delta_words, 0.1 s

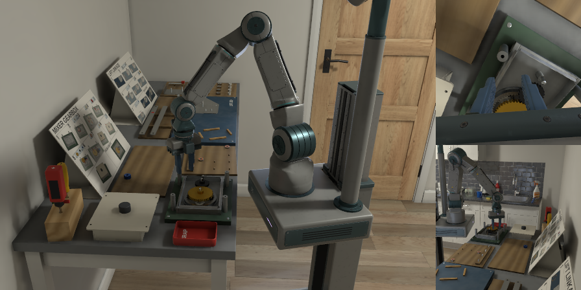R -111 741 1342, 1 100 -1, 86 0 51, 37. Base. Camera 842, 0 44 90, 100 -1 0

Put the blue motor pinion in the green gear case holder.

R left 52 down 2 away 20 ccw 2 B500500500
